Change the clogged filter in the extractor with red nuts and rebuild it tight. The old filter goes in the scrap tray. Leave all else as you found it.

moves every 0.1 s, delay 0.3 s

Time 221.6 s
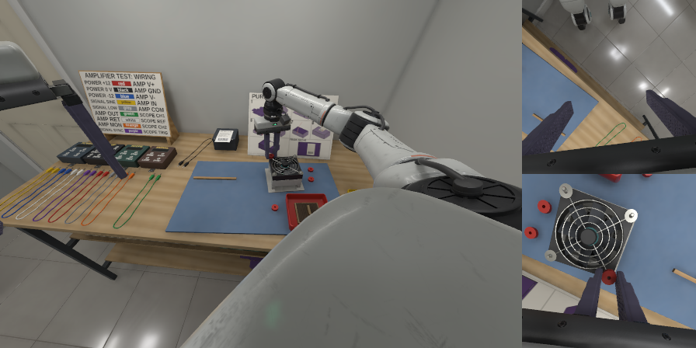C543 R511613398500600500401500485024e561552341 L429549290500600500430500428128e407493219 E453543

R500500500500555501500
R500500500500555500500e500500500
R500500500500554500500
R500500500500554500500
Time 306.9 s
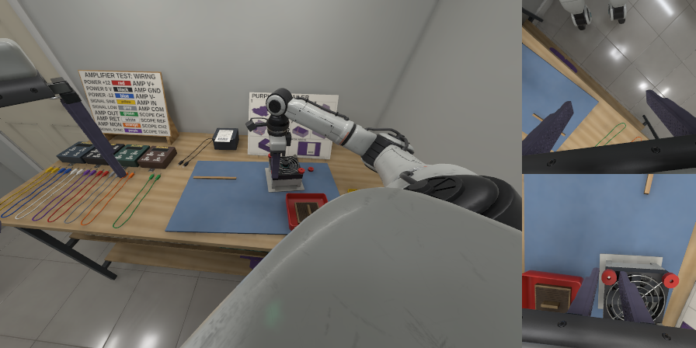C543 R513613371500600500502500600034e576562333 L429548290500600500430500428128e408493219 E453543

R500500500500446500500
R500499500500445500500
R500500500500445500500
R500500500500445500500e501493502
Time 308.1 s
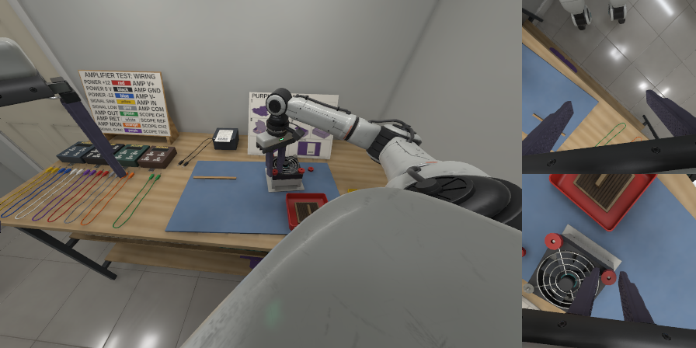C543 R513613371500600500420500441034e577557334 L429548290500600500430500428128e408493219 E453543

R500500500500446500500
R500500500500445500500
R500500500500445500500
R500500500500445500500
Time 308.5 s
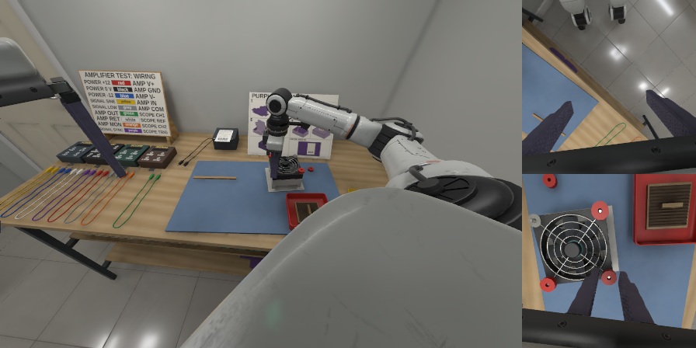C543 R513612371500600500490500401034e578556334 L429548290500600500430500428128e408492219 E453543

R500500500500445500500
R500500500500445500500
R500500500500446500500
R500500500500446500500
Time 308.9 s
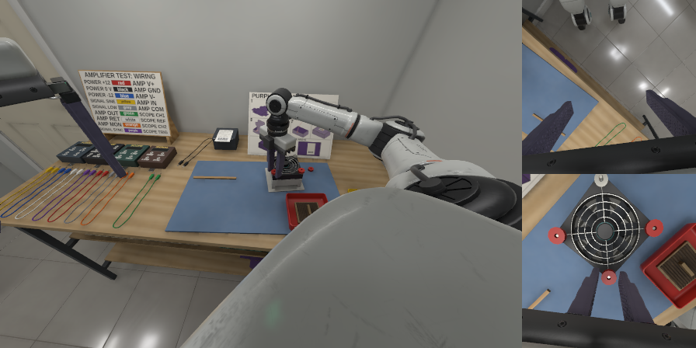C543 R513612371500600500567500426034e578555335 L429548290500600500430500428128e408493219 E453543

R500500500500445500500
R500500500500447500500
R500500500500456500500
R500500500500468500500e502495500
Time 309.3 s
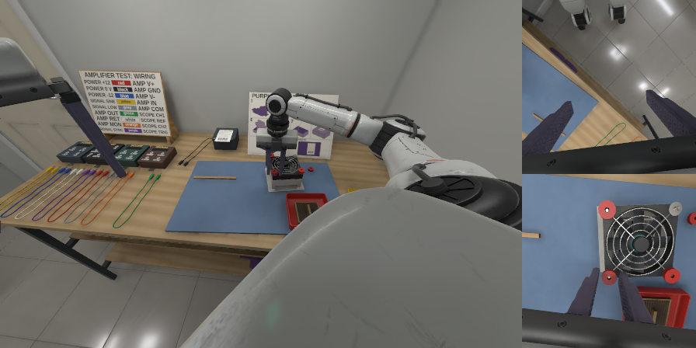C543 R513613371500600500600500499034e578554335 L429548290500600500430500428128e408493219 E453543

R500500500500483500500
hold
R500500500
R500500500500500500466
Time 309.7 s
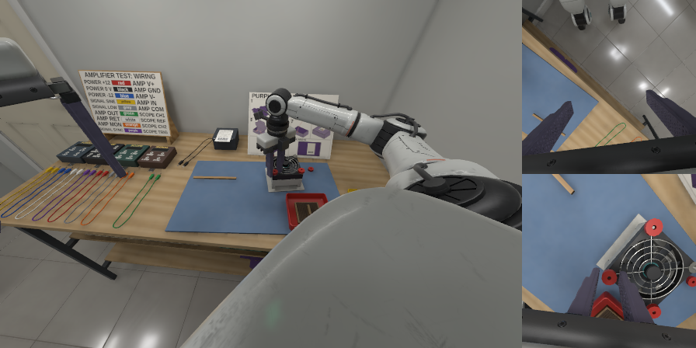C543 R513613371500600500579500561034e578553335 L429548290500600500430500428128e408492219 E453543

hold
hold
hold
hold
hold
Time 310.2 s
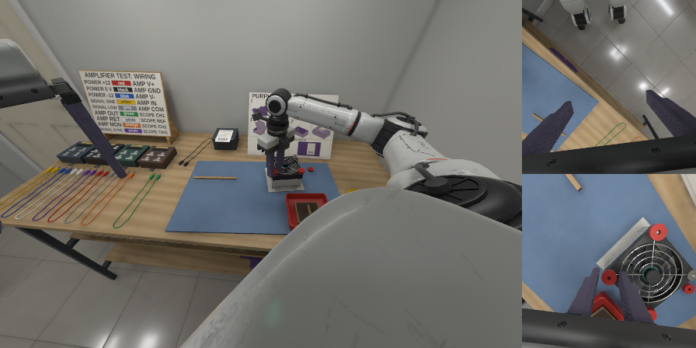C543 R513613371500600500576500565034e578553335 L429548290500600500430500428128e408493219 E453543

R500500500500503500500
R500500500500513500500
R500500500500526500500
R500500500500540500500
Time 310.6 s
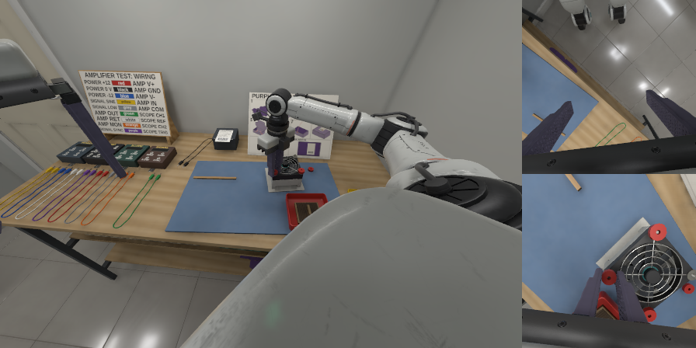C543 R513613371500600500576499565025e578553335 L429548290500600500430500428128e408493219 E453543

R500500500500550501500
R500500500500554501500
R500500500500555500500
R500500500500555500500
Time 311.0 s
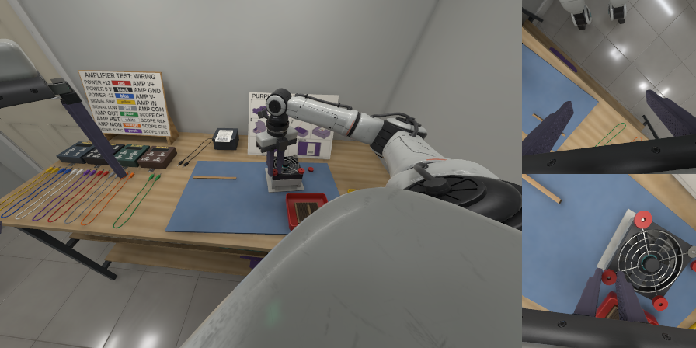C543 R513613371501600500595499532025e578553335 L429548290500600500430500428128e408493219 E453543

R500500500500554500500
R500500500500554500500
R500500500500555500500
R500500500500555500500
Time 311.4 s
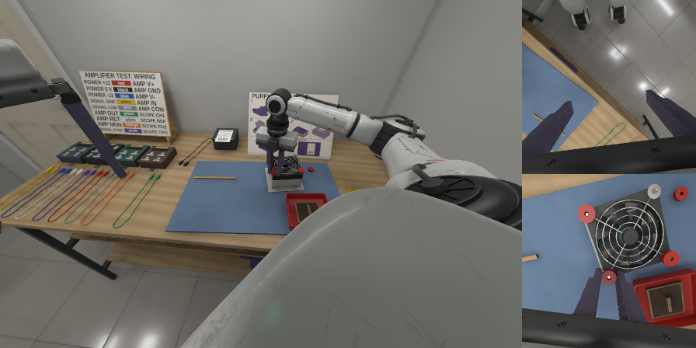C543 R513613371500600500588500452025e578555335 L429548290500600500430500428128e408493219 E453543

R500500500500555500500
R500500500501555500500
R500500500500555500500e500500500
R500500500500555500500
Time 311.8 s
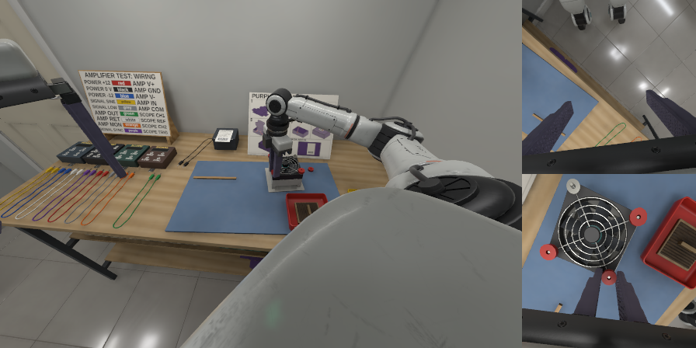C543 R513613371500600500524500403025e578556335 L429548290500600500430500428128e408493219 E453543

R500500500500555500500
R500500500500555500500
R500500500500554500500
R500500500500554500500
